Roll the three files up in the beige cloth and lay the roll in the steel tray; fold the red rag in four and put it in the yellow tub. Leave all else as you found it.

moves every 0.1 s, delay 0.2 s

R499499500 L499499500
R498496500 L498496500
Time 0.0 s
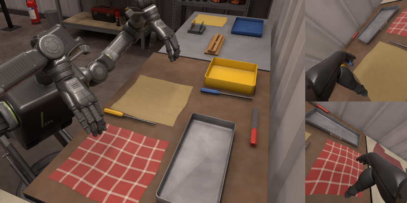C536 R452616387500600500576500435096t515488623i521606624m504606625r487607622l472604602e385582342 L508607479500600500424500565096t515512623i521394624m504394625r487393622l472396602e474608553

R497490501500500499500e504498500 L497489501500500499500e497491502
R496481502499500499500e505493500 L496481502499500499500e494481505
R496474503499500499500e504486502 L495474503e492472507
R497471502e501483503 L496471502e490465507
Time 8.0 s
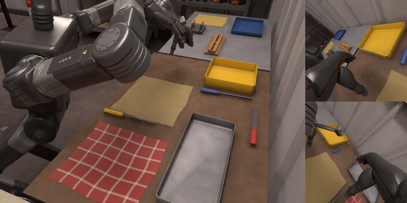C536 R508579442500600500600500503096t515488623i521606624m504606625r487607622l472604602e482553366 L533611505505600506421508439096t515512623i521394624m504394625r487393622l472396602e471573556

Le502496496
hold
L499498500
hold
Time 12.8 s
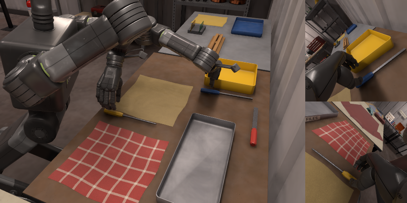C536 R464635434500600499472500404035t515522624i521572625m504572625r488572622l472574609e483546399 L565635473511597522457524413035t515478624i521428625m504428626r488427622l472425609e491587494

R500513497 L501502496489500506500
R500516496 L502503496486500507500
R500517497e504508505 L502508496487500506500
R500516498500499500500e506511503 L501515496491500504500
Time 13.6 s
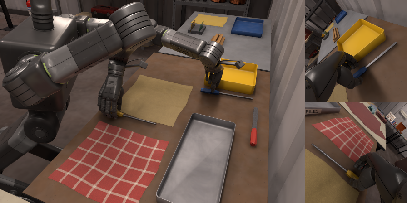C536 R464646433500600500473500404030t515524624i521569625m504569625r488569622l472571609e486553401 L566643470499600501455500410029t515475624i521431625m504432625r488431622l472429609e491591494

Rt500503499i500499500m500501500r500498500l500498500 Lt500501500i500501500m500500499r500506500l500506500
Rt501510496i500497498m500501499 Lt500494498i500505499m500501499
Rt502516494i500494497m500499498 Lt501488495i500509497m500504498
Rt501514495i499493497r500497499 Lt501483494i499510496m500505498r500503499
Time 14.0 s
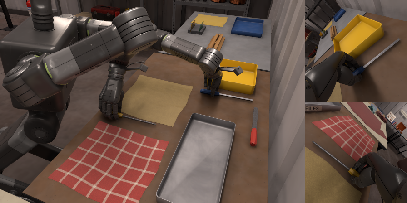C536 R465647433500600499472500404018t515530625i521563626m504562625r488561622l472563609e487554401 L566647470500600501455500410018t515470625i521436626m504438626r488440622l472438609e491592494

Rt501513496i499490497m500495499r500496498l500498500 L499499500i499509497
Ri499489497 Lt501483495i499510497m500505499l500502500
Li500511497
Rt500513496m500497499r501498500
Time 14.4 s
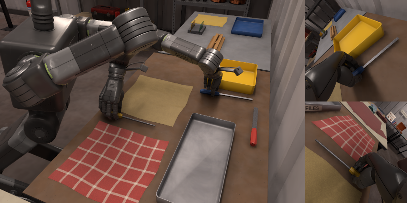C536 R465647433500600500472500404016t516533623i520564625m504563625r487560621l472561609e487554401 L566647470499600501455500410016t516469624i521438625m504439625r487442622l472441609e491592494

hold
hold
hold
hold
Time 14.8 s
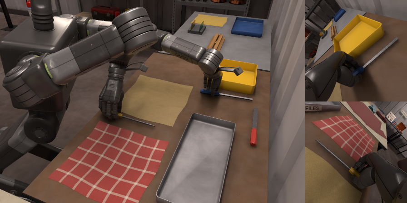C536 R465647433500600499473500404016t516532624i520564625m504562625r488560622l472561609e487554401 L566647470500600501455500410016t516470624i521438626m504440625r487442622l472443609e491592494

R498498500
hold
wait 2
R500484501 L498485500
R501470503500499500500t499514496r500497499 L497470502
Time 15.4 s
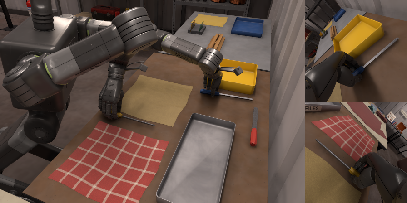C536 R464647433500600500472500404016t516532624i520564625m504562625r488560622l472561609e487554401 L566647470500600501455500410016t516470624i521438626m504440625r487442622l472443609e491592494

R503468507501495500500 L491459507500503500500e501476523
R504476510500489500500 L483461513499506500500t499483495r501503499
R505485511500484500500 L478471518499512500500
R505491511499481500500e501504508 L476483520500517500500
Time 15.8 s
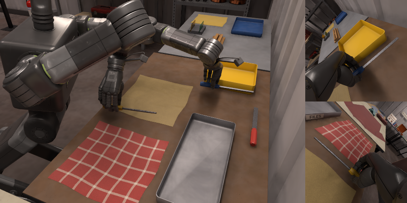C536 R466637435500600500479500402016t515532624i520563625m504562625r488559621l472561609e484548399 L563634472500600501452501412016t516470624i521438626m504440625r487442622l472443609e491585503

R505495510499480500500e505510506 L473492522500519500500
R505497509500480499500t502514496m501495499l500499500e508516504 L469496524500519500500
R505498510500480499500e511522502 L467497525500520500500
R505499511500479500500e513531503 L465499525500520501500
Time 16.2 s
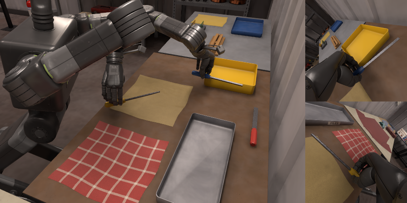C536 R468634439500600499506499400015t514533624i520563625m504563625r488557621l472560609e485551402 L553630481501600500432501426016t515470624i521438626m504440625r488442622l472443609e488582526

R506499512500480500500e513531502 L466499525500520501500
R506499511500480499500e509524502 L466499525500520500500
R506499511500480499500e504512504 L467499525500520500500
R506498512500479499500e500501505 L467497525500520500500
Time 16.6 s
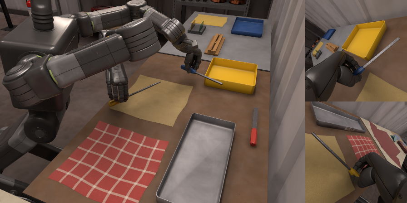C536 R471634444500600499534499406015t514533624i520563625m504562625r488557621l472560609e490562403 L540630492501600500414501448016t515470624i521438626m504440625r488442622l472443609e479582548

R506499511500479500500 L466499525501520500500
R506499511500480500500 L467499525500519500500
R507500511500480499500 L467499524500519501500
R507499511500480499500 L467499525500520501500
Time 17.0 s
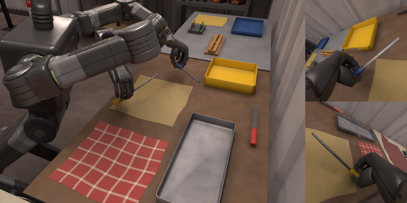C536 R473634448500600499557499418015t514533624i520563625m504562626r488557621l472560609e490563404 L528630501502600501404502470016t515470624i521438626m504440625r488442622l472443609e468582561

R506499511500480500500 L467499525500520500500
R505499510500480500500 L467499525500519500500
R505500510500480500500 L467498525500519500500
R505500509500480500500t503514495m500495497e505513494 L467498525500520500500
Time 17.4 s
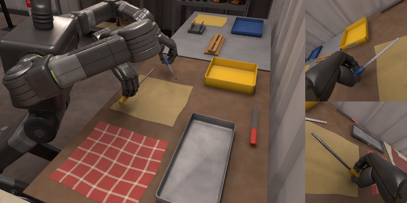C536 R477634454501600499580499439015t514533624i520563625m504562626r488557621l472560609e489562405 L514630513502600500400502501016t515470624i521438626m504440625r488442622l472443609e443585578

R505501508500480499500e506514492 L468498525500520500500
R505504507500480499500 L469499524500519500500
R505512508501484500500e502510498 L474498520500516500500
R505521509501489500500e507528499 L479499515500512500500
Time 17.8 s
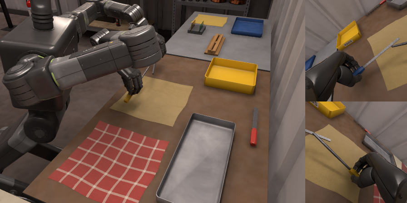C536 R479635457502600499592498461015t515533624i520563625m504562625r488557621l472560609e491565402 L503630522502600500403502525016t515470624i521438626m504440625r488442622l472443609e426587584

R504527506e508540502 L488499508500507500500
R502526502e506539503
R500517499500500500500e503524502
R499507499t501510497i500493498m500498499
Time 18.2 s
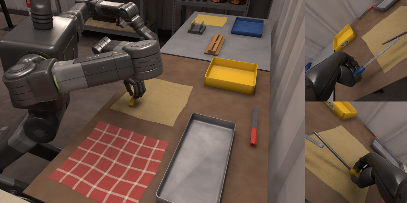C536 R481645460502600500596498474013t515533623i520562625m504561624r488557621l472560609e494578401 L496630528502600499408502538016t515470624i521438626m504440625r488442622l472443609e411588586

Rt500501500i500499500m500500501
Rt499497501i500502500m500501500l500501500
Rt500496501i500503500m500502500r500501500l500502500
Rt500496500i500503500m500502500r500502500l500503500
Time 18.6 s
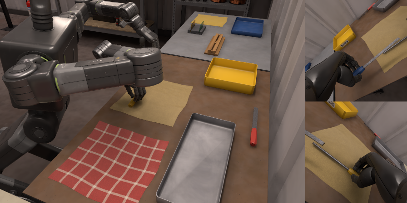C536 R481645460502600499596498474012t516535623i520562625m504561624r488558621l472560609e494580401 L495630528502600499408502538016t515470624i521438626m504440625r488442622l472443609e411588586

Rt500497500i500503500m500503500r500503500l500503500
Rt500497500i500504500m500504500r500504500l500504500
Rt500497500i500502500m500502500
R499499499t500497501m500502501r500507500l500506500
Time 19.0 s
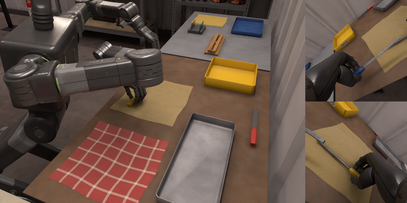C536 R481647460501600499596498474023t515529624i520567625m504565624r488561621l472564609e494581402 L496630528502600499408502538016t515470624i521438626m504440625r488442622l472443609e411588586

Rm500502501r500507501l500507500
Rt500498501
Rt500499500i501500501
hold
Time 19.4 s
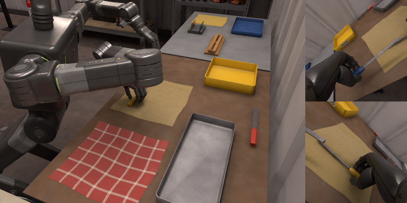C536 R481647460501600499596498474027t515525625i520568625m504568625r488568622l472571609e494581402 L496630528502600499408502538016t515470624i521438626m504440625r488442622l472443609e411588586

Rl501500500
Rm500501501
hold
R500499498m500501500 Lt500483495i499510497m501505497
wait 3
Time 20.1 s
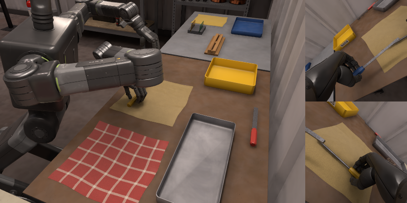C536 R481647460501600499596498474028t515525624i521568626m504569625r488569622l473572609e494580401 L496630528502600499408502538016t515470624i521438626m504440625r488442622l472443609e411588586

R500485498e497479500 L500498485501502500500
R504472497t500497500i500503500m500502500r500503500l500502500e493456497 L500499470501503500500
R518468490m500503500l500503500e490445484 L501499454500504500500
R534476482t500497500r500503500e493463467 L501499446500504500500
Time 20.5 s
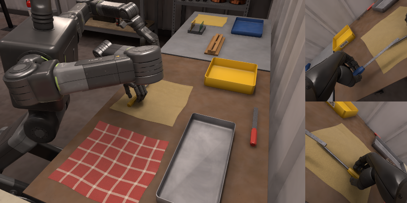C536 R481641460502600499596498474030t515525624i521569626m504570625r488570622l473572609e493572401 L496630523502600500408502540016t515470624i521438626m504440625r488442622l472443609e415587586

R546484476e496481458 L502498441500505500500e554492489
R550493474e498496457 L503499441500505500500e556492485
R550497474 L502502443500505500500e556495481
R549498475 L501509447500505500500e554499476
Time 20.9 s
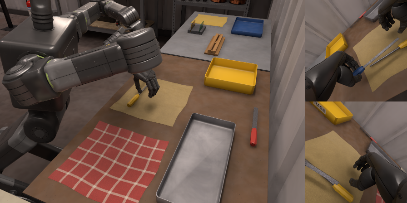C536 R498635452501600499596499473035t515522624i521571626m504572625r488572622l473574609e490562386 L497630500502600500411502546016t515470624i521438626m504440625r488442622l472443609e437584581

R549496476e497510466 L500522460
R549496475500500500500 L499536475
R550497474 L498539488
R550497474 L499529496
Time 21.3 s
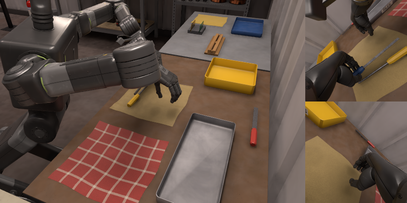C536 R518634442501600499596499474035t515522624i521571626m504572625r488573622l473574609e489565372 L497638484501600500413501550016t515470624i521438626m504440625r488442622l472443609e454587573

R550497474 L499516500
R550497475 Lt500487497i500507498m500503499r500502499
R550497475 L499502500t500496499i500503499m500501500r500501500
R550497474501500500500 Lt500501500i500499500m500499500r500499500l500499500
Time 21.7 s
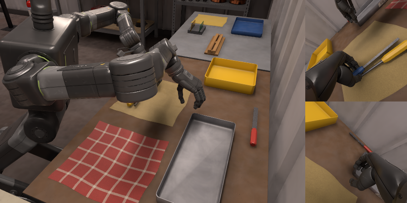C536 R539633431500600499596499474035t515522624i521571626m504572625r488573622l473574609e487568365 L497646483502600499413502550016t515470624i521438626m504440625r488442622l472443609e455591572

R551497474 Lt500501500i500499500r500499500l500498500
R550496475 Lt500502500i500498500m500498500r500498500l500497500
R550496476 Lt500503500i500498500m500498500r500497500l500497500
R550497476 Lt500506500i500494500m500494500r500493500l500493500
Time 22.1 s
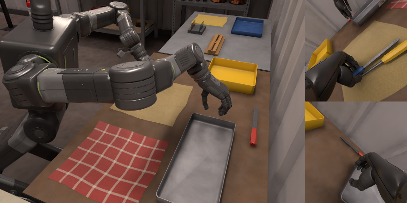C536 R559632421500600500597500474035t515522624i521571626m504572625r488573622l473574609e488571364 L497646483502600500413502550019t515471624i521436626m504438625r488441622l472441609e455591572

R550497476 Lt500507501r500491500l501491500
R547497477 Li500497500m500496500l500491500
R540496480 Lt500505501m500498500l500494500
R530497486 Lt500502500
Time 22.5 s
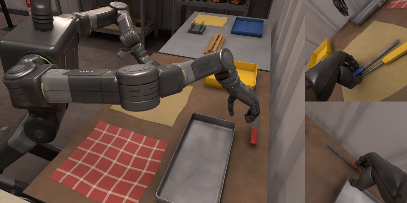C536 R580632410500600500596500474035t515522624i521571626m504572625r488573622l473574609e491576371 L497647483502600500413502550031t515477624i521431626m504432625r488432622l473432609e455592572

R517497493 Lt500498500
Lt500497500
Lt500497500
R498499499500500500500
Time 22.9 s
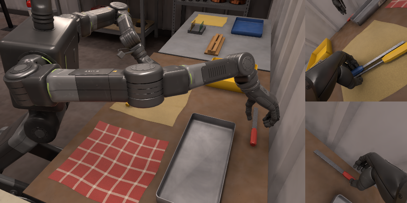C536 R588631406500600500597500474035t515522624i521571626m504572625r488573622l473574609e493579377 L497647483502600499413502550031t515477625i521431626m504431625r488431622l472429609e455592572

R499499499
hold
hold
R498510497 L499487500
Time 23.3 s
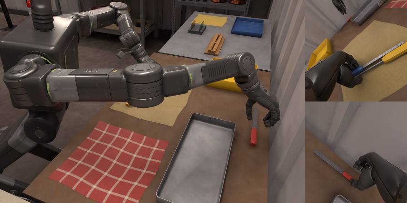C536 R588631406500600500597500474035t515522624i521571626m504572625r488573622l473574609e493579377 L497647483502600500413502550030t515476625i521431626m504431625r488431622l472429609e455592572

R497521495 L498474503t500502500i500498500m500498500r500498499l500497500
R497529494 L496469515500499500500t500503500i500497500m500496500r500496499l500496500
R498529495t500503500i500496500m500497500r500497500l500498500 L492473529500498500500r500497500
R498527497t500509500i500490500m500492500r500491500l500492500 L489482542500497500500
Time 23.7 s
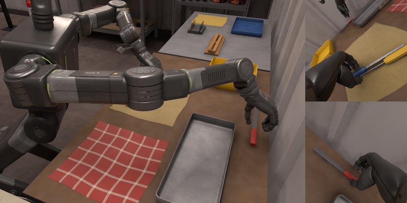C536 R588638405500600500597500474035t515522624i521571626m504572625r488573622l473574609e493582376 L496639485502600500413502550033t515477625i521429626m504429625r488429621l472427609e452588574

R498522499t500505500i500493500m500495500r500494500l500495500 L488492548500496500500
R498512500t500504500i500493499m500495500r500494500l500495500 L488498550500495501500
R499504500t500504500i500499499m500495500r500494500l500495500 L488500550501496501500
Rt500499500 L488500550501496501500
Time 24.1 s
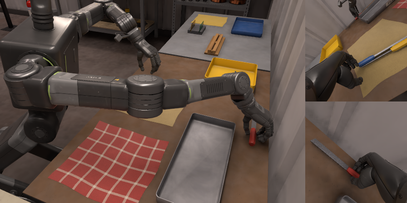C536 R587647405500600500597500474022t515528624i521563626m504566625r488565622l473568609e493587376 L492635504501600499411502545036t515479625i521428626m504427625r488427622l472425609e430587583

Rm500495500r500494500l500495500 L488499547501496501500
Ri500501500m500495500r500494500l500495500 L490499539500496501500
Rm500495500r500494499l500495500 L493499530500497500500
R499500499t500505499i500499500m500500499r500499499l500497500 L496499516
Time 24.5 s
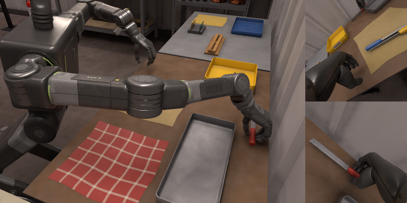C536 R587647405500600500597500474019t515527624i521563625m504560626r488558622l472562609e493587376 L488635523500600500408500540036t515479625i521428626m504427625r488427622l472425609e408588586

Rt501513497i499495499m500500499r500502500
Rt501519495i499492498m500499499
Rm500496498r500498499
Ri500491498m500494498r500496498l500499500 L499499499
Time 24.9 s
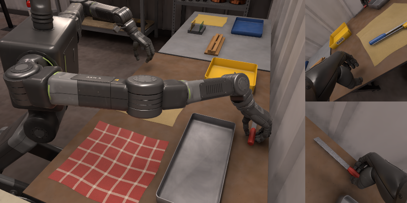C536 R587648405500600500597500474016t516530624i521563625m504560625r488558622l472559609e493587376 L487635527500600500408500539036t515479625i521428626m504427625r488427622l472425609e404588586

R499492498
R498477499
R492462503t500516495i499491497r500498500
R480454509
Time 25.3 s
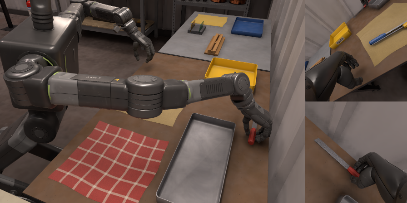C536 R587645404500600500597500474016t516530624i521562626m504559625r487557621l472558609e493585375 L487635527500600500408500539036t515479625i521428626m504427625r488427622l472425609e404588586

R466461515
R455476521
R449490525500500500500r501497499
R447497526e492483486
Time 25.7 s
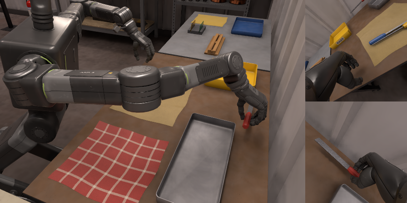C536 R576630411500600500597500474016t516530624i520562625m504559625r487557622l472558609e490575367 L487635527500600500408500539036t515479625i521428626m504427625r488427622l472425609e403588586

R446499526
R445499527
R445499527500500500500
R445499527
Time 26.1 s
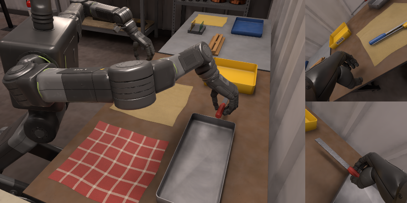C536 R555630422501600500597499474016t516530624i520562625m504559625r488556622l472558609e486569362 L487635527500600500408500539036t515479625i521428626m504427625r488427622l472425609e404588586

R445499527t499516495i500491497r500498499
R446499526
R446500526
R445499527
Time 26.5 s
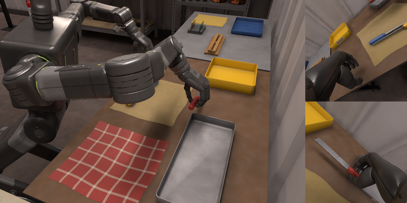C536 R536629431501600500596498474016t515530624i521562625m504559625r488556622l472558609e486566363 L487635527500600500408500539036t515479625i521428626m504427625r488427622l472425609e404588586

R446499527500500500500
R446499527
R447501526e505492535
R447504526
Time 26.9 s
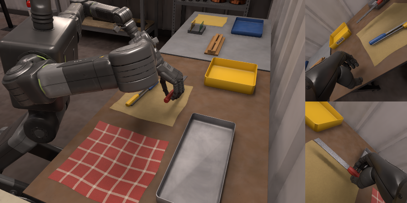C536 R512630444502600500596498474015t515530624i521562625m504559625r487557622l472558609e488563374 L487635527500600500408500539036t515479625i521428626m504427625r488427622l472425609e404588586

R454514523
R466531516
R482539508
R492536502
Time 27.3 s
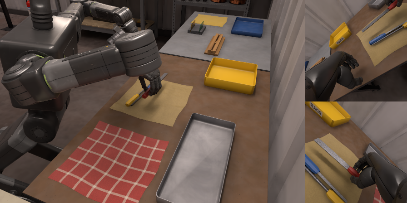C536 R494636453502600499596498474015t515530624i521562625m504559625r487557622l472558609e491564388 L487635527500600500408500539036t515479625i521428626m504427625r488427622l472425609e404588586

R498524500t498516495
R499511499
Rt499508498i500496499m500498499r500499500
Rt501500500i500501500m500499500r500499500
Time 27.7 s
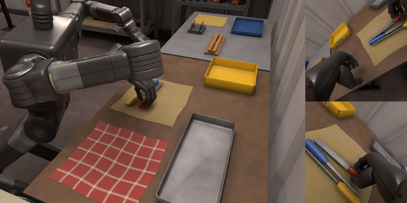C536 R492647454501600500596499474015t515530624i521562625m504559625r487557622l472558609e493571392 L487635527500600500408500539036t515479625i521428626m504427625r488427622l472425609e404588586

R500499499t501499500m500501500r500501500l500501500
Rt500499500i500502500m500502500r500502500l500502500
Rt500499500i500502500m500503500r500503500l500503500
Rt500498500i500503500m500503500r500503500l500504500
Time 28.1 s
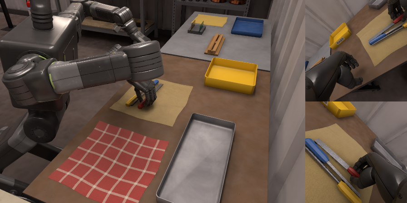C536 R492647454501600500596499474019t516528624i521564625m504560626r487557622l472558609e493571392 L487635527500600500408500539036t515479625i521428626m504427625r488427622l472425609e404588586

Rt500496500i500504500m500507500r500508500l500508500
Rt500497500r500509500l500508500
Rl500508500
Rr500504500
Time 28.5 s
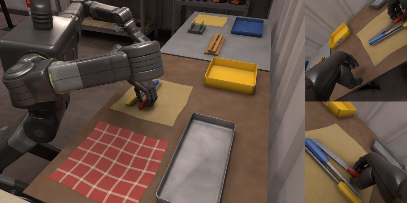C536 R492647454501600500596499474028t515525624i521568625m504567626r487566622l472567609e493571392 L487635527500600500408500539036t515479625i521428626m504427625r488427622l472425609e404588586

hold
hold
R499488499 L500494499
R499476499 L500489499
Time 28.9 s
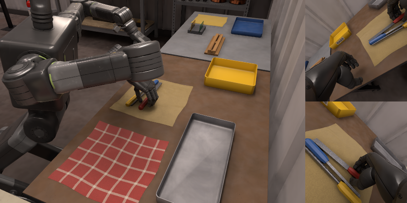C536 R492647454501600500596499474029t515524624i521569625m504569626r487570622l472571609e493571392 L487635527500600500408500539036t515479625i521428626m504427625r488427622l472425609e404588586

R500465499 L499485499
R500461499 L499484499
R500463499 L499485499
R499471499 L500488499
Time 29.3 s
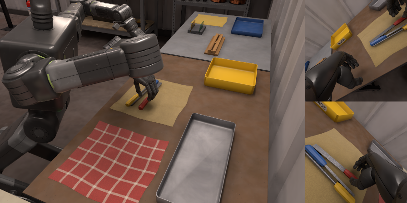C536 R492635454501600500596499474029t515524624i521569625m504569626r487570622l472571609e491564390 L487630527501600500408500539036t515479625i521428626m504427625r488427622l472425609e404587586

R499485500
L500497499
R500499499
hold
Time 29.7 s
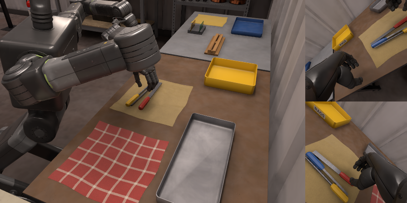C536 R492628454501600500596499474029t515524624i521569625m504569626r487570622l472571609e490560388 L487628527500600500408500539036t515479625i521428626m504427625r488427622l472425609e405587586

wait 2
B499500499
B494501491
B484503477
B473506460
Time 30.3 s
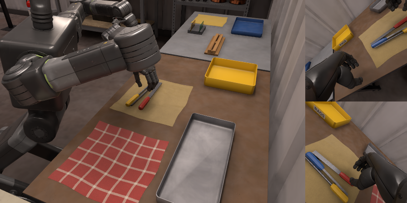C536 R492628454501600500596499474029t515524624i521569625m504569626r487570622l472571609e489560388 L487628527500600500408500539036t515479625i521428626m504427625r488427622l472425609e405587586

B464508446
B458510436
B455510433
B455511432
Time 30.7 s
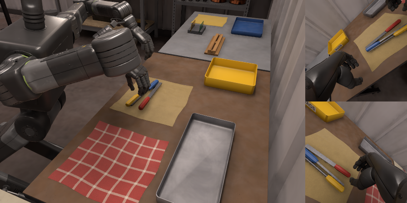C536 R480628444501600499592499461029t515524624i521569625m504569626r487570622l472571609e464559378 L484628517500600500414500551036t515479625i521428626m504427625r488427622l472425609e410587586

B458510437
B464508445
B473506459
B484504475
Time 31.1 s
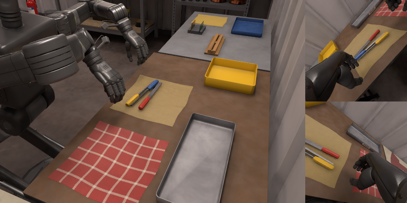C536 R461627434501600499584499446029t515524624i521569625m504569626r487570622l472571609e439560372 L478628505501600500424500565036t515479625i521428626m504427625r488427622l472425609e417587586

hold
hold
hold
hold
